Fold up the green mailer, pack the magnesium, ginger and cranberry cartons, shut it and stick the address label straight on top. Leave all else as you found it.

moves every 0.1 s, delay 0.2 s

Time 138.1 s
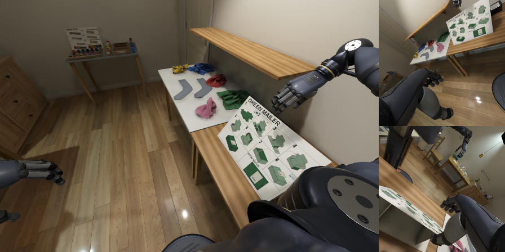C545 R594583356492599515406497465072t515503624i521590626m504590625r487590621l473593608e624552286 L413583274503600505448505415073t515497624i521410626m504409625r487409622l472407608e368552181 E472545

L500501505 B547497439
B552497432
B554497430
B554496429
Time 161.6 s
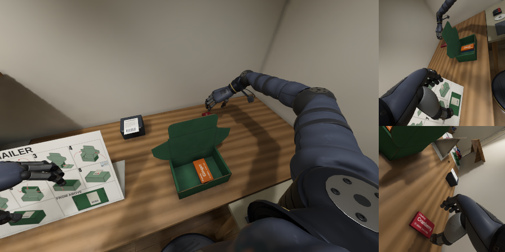C545 R536622407486593533406497466072t515503624i521590626m504590625r487591622l473592608e588562331 L414585274503600504448505415073t515497624i521410626m504409625r487409622l472407608e369554180 E472545

R500521500e501522499 L500522500e500523500
R500519500e501521499 L500519500e500522501
R500513499e502517499 L500513499e500518501
R500505499
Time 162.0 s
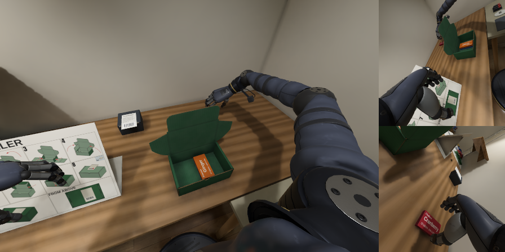C545 R536622407486593533406497466072t515503624i521590626m504590625r487591622l473592608e588562331 L413585274503600504448505415073t515497624i521410626m504409625r487409622l472407608e369554180 E472545

hold
hold
hold
hold
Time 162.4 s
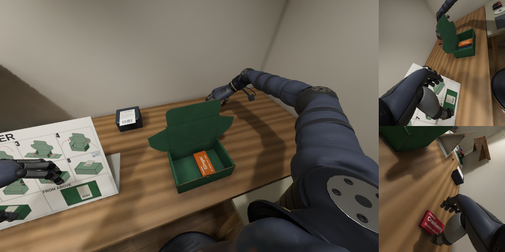C545 R536620407486593533406497466072t515503624i521590626m504590625r487591622l473592608e588560330 L413583274503600504448505415073t515497624i521410626m504409625r487409622l472407608e369552180 E472545

R493519513500501500500
R487536525500503500500
R488538521
R494528512
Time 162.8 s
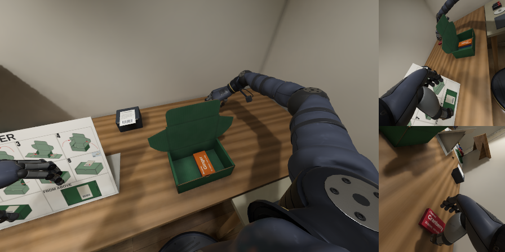C545 R534626411486593533406497467072t515503624i521590626m504590625r487591622l473592608e585562333 L413583274503600504448505415073t515497624i521410626m504409625r487409622l472407608e369552181 E472545

R499514504501500500500
R500504500
L501500500
hold
